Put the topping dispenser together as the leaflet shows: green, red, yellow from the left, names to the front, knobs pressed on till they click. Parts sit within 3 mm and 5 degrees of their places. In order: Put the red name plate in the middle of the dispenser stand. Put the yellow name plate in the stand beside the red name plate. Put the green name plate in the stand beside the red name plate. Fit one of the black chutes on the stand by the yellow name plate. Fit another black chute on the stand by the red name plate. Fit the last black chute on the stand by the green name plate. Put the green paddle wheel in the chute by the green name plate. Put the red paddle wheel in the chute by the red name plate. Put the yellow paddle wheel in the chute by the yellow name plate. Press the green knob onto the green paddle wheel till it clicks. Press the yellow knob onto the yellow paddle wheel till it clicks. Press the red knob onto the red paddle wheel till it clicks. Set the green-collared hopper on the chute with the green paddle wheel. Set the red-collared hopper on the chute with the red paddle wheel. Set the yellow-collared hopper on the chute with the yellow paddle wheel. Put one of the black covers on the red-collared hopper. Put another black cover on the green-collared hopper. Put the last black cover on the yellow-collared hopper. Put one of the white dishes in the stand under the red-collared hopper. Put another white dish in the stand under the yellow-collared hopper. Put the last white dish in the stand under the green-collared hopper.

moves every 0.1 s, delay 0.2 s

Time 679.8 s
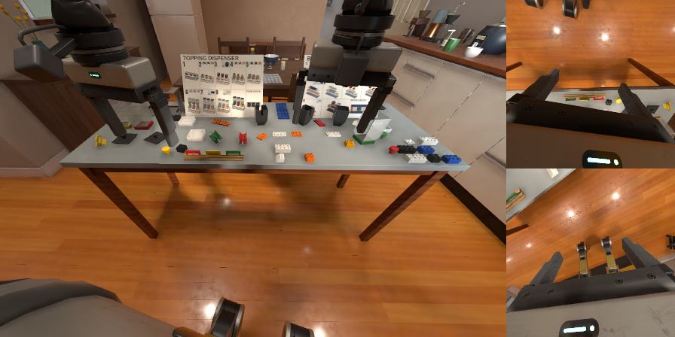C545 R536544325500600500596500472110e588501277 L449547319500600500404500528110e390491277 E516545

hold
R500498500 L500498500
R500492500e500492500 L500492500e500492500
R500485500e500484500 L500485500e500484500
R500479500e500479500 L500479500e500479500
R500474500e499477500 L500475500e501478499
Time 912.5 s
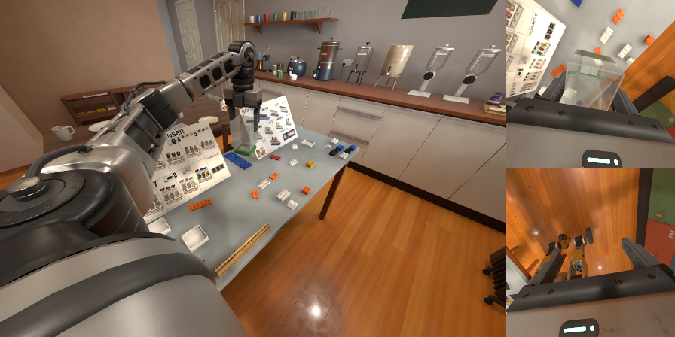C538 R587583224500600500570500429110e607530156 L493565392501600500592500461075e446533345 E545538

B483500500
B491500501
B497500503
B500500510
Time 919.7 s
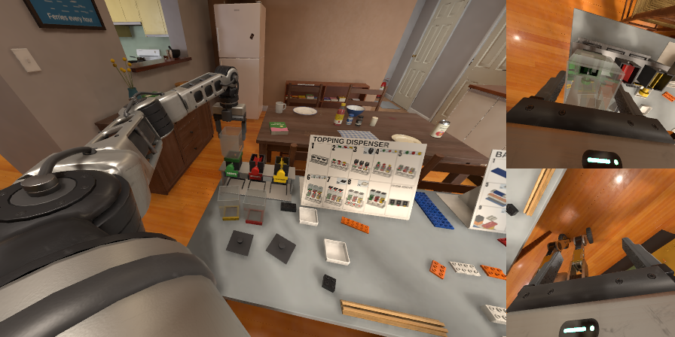C538 R586583224500600500570500429110e605530154 L479580403500600500598500482085e441537342 E545538

L500474500
L500465499500499500500
L501467496499497499500
L502475492499494499500
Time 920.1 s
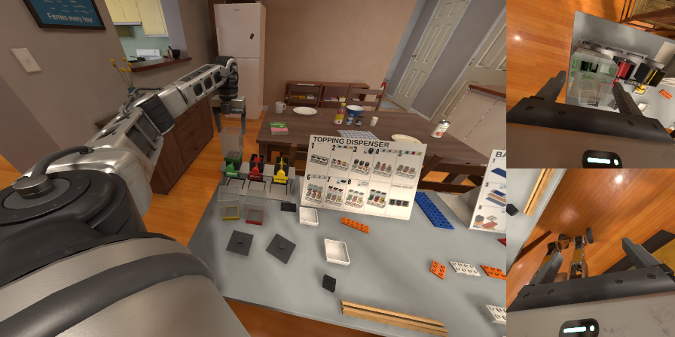C538 R586583224500600500570500429110e605530154 L479574403500600501598500482085e442535343 E545538

L504488486498489499500
L505500480497485498516
L506508477496483497500
L507511477495482497500
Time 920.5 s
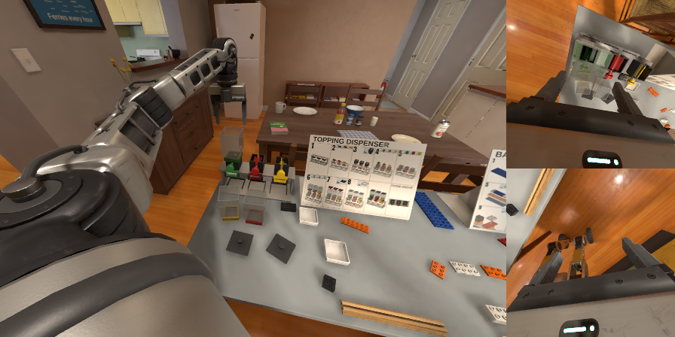C538 R586583224500600500570500429110e605530154 L481563398502600499600498495085e442532343 E545538

L508513477495481497500
L509514477496481497500
L508516477496482497500
L508517478495482497500
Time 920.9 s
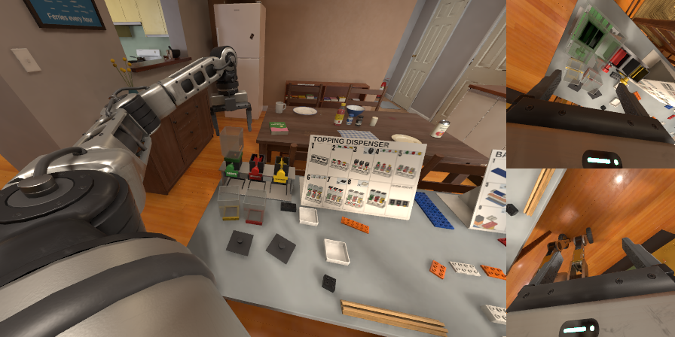C538 R586583224500600500570500429110e605530154 L484568388508600494597494522101e435535340 E545538

L509518479495481497500
L509518480496481497500
L509518480496481498500
L509518481496482498500
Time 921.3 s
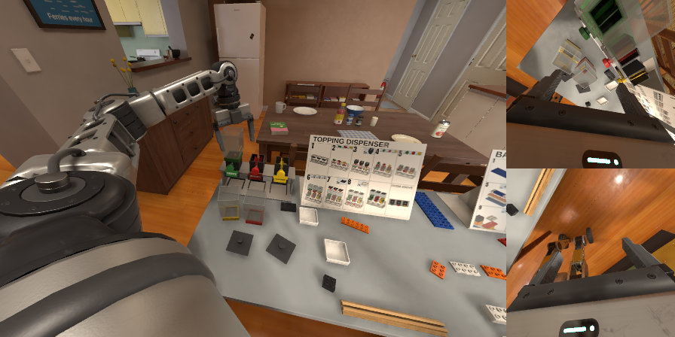C538 R586583224500600500570500429110e605530154 L488576379514599491587492549101e428537337 E545538

L510518481496482497500
L509517482496481497500
L509517483495481497500
L509518483495482497500
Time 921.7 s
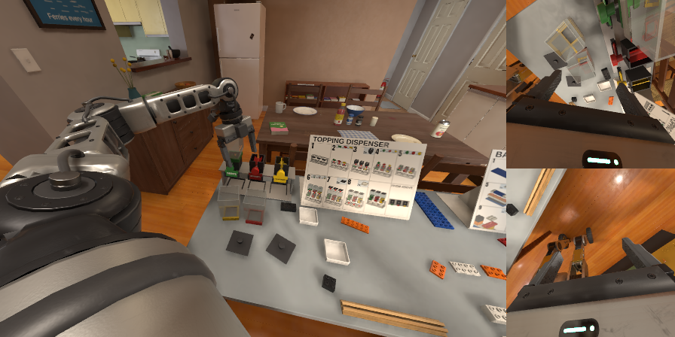C538 R586583224500600500570500429110e605530154 L492584370520597490569493572101e423537334 E545538

L509518484496482497500
L509518484496482497500
L509519485496481497500
L509520486496482497500
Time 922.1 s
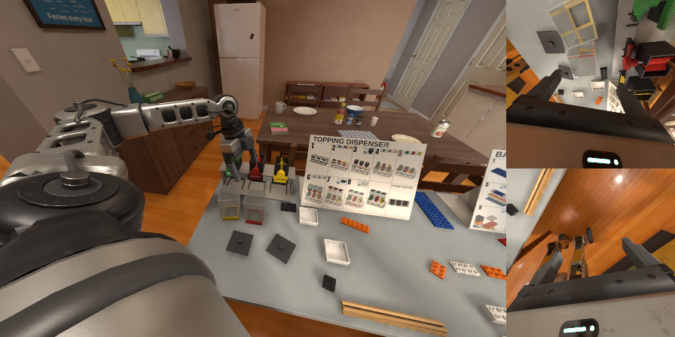C538 R586583224500600500570500429110e605530154 L496592363527596491546495588101e419537331 E545538

L508522488497484498500
L507524490497487498500
L506521493498493498500
L504516497
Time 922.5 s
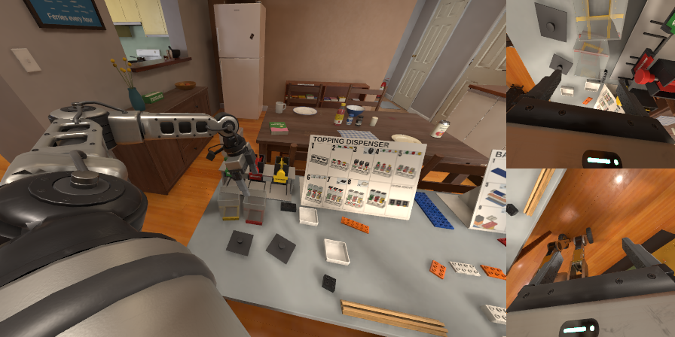C538 R586583224500600500570500429110e605530154 L499601357533594494522499598101e417537330 E545538

L502508500500499500500
hold
hold
hold
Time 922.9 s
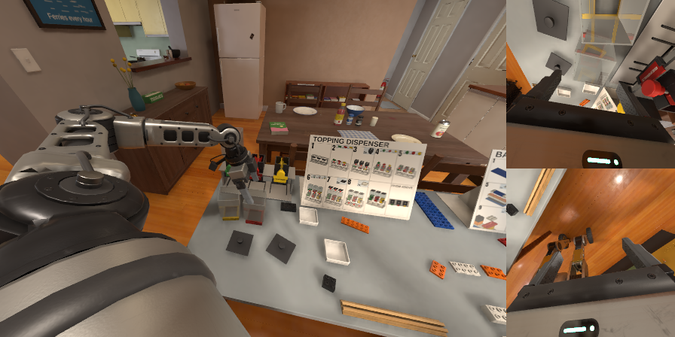C538 R586583224500600500570500429110e605530154 L501607356534594494517500599101e418539331 E545538

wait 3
L501504500
L502510500
L503519499
L504525499501500500500
L505524500
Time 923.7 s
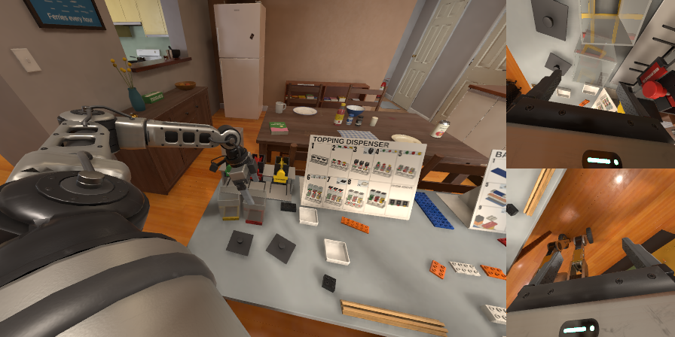C538 R586583224500600500570500429110e605530154 L501609356534594494517500598101e419539331 E545538

L504521500
L503516499
L501511500e505501503
L501505500
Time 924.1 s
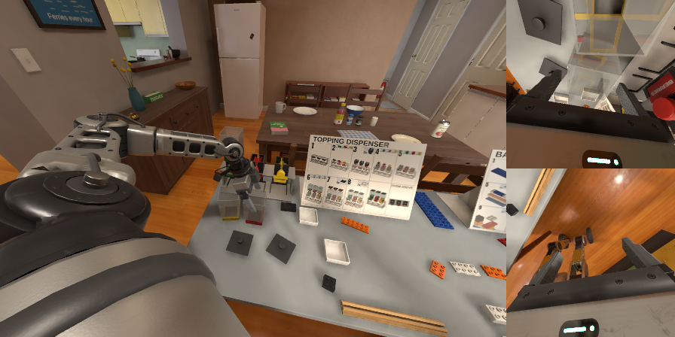C538 R586583224500600500570500429110e605530154 L503618356534594495517499598101e421543332 E545538

hold
hold
L500500500500500500460
L500500500500500500460
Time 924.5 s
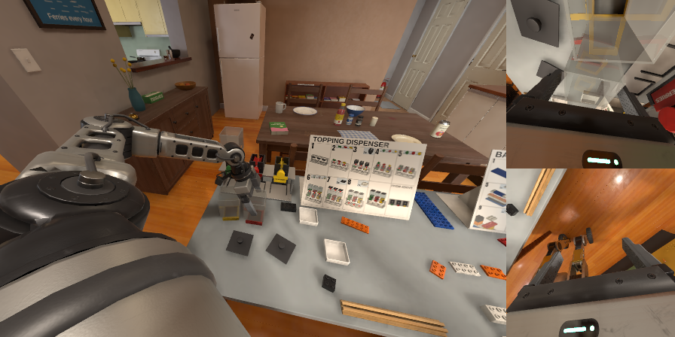C538 R587583224500600500570500429110e605530154 L504622356534594495517499598101e423543333 E545538

L500500500500500500460
L500500500500500500490
L500500500500500500490
L500500500500500500490
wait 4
L500494500
L500487500
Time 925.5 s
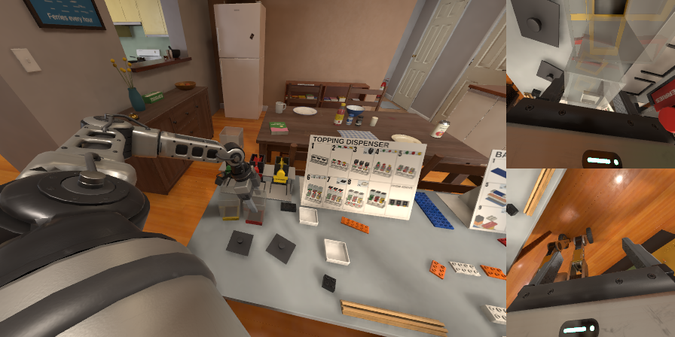C538 R586583224500600500570500429110e605530154 L504622356534594495517499598075e423543333 E545538

L500476500
L500465500
L500455501
L500451502
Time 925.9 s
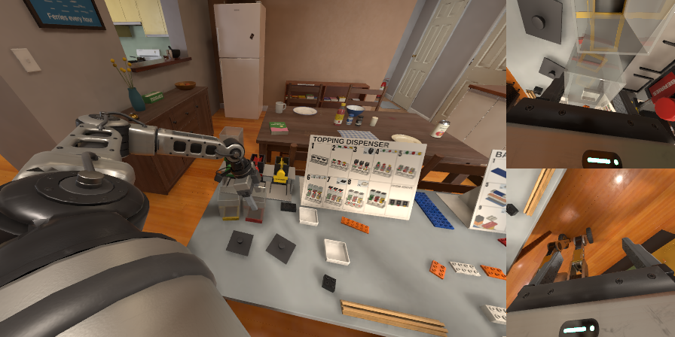C538 R586583224500600500570500429110e605530154 L504618355534594495517499598075e421542333 E545538

L501449505
L502449508
L503453515
L505458523
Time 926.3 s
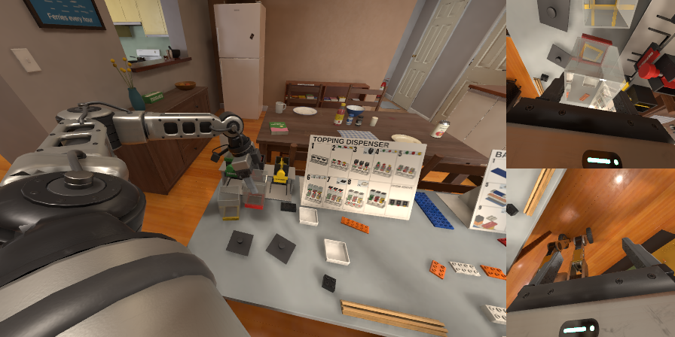C538 R587583224500600500570500429110e605530154 L504595357534594495517499598075e419537331 E545538

L507464532
L508470539
L509478545500500500500
L510484547
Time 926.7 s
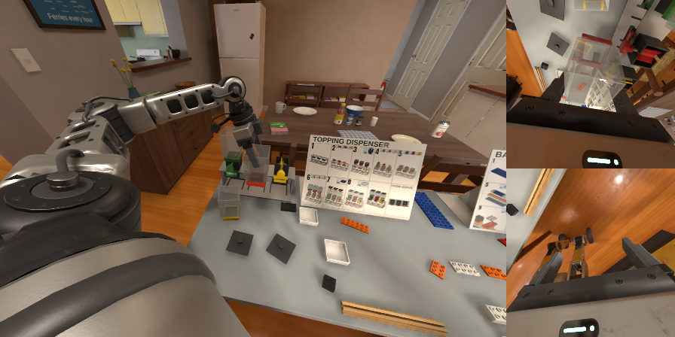C538 R586583224500600500570500429110e605530154 L505578364534594494517500598075e425537335 E545538

L510488547e540495516
L509491544
L507498535501500500500
L504507524
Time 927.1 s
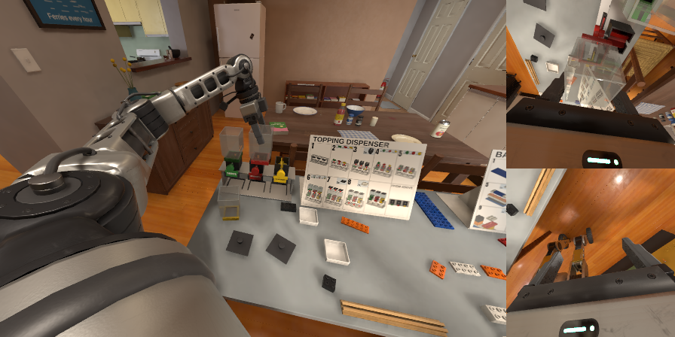C538 R586583224500600500570500429110e605530154 L509569383534594493518501598075e441537342 E545538

L502512513501500501500
L500512505
L500507501
hold
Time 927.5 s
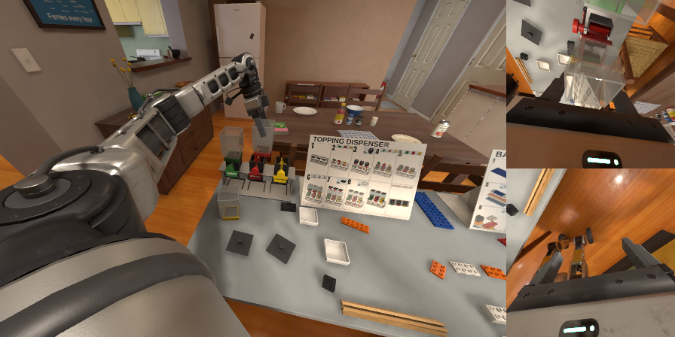C538 R586583224500600500570500429110e605530154 L512570397534594493518500598075e451536344 E545538

L500500500
hold
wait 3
L498501499501500500500
L496502498502500501500
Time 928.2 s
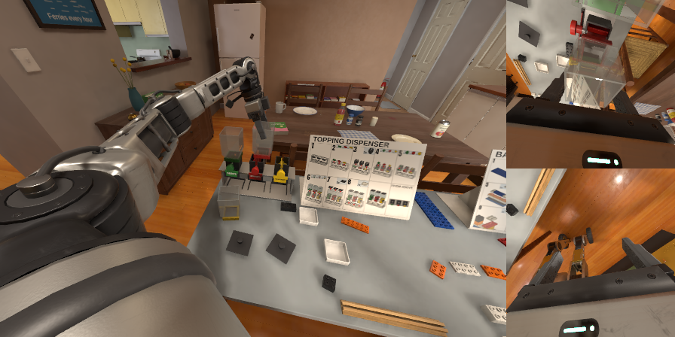C538 R586583224500600500570500429110e605530154 L512572397533594494518500598075e451537344 E545538

L492503497504500502500
L490505496505500503500
L492507496504500502500
L496507498502500501500
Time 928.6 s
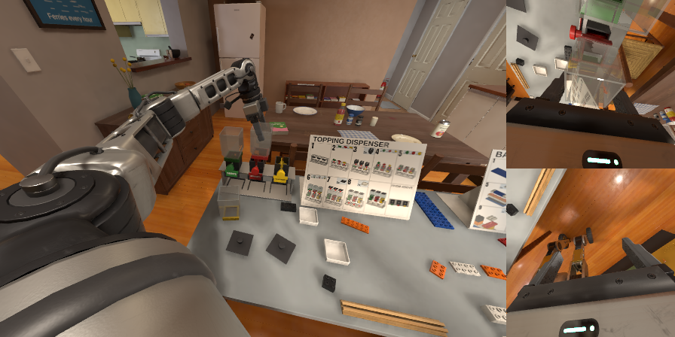C538 R586583224500600500570500429110e605530154 L509573396531595498518496598075e448537344 E545538

L499506500
L500505500
L498503502
L496501505
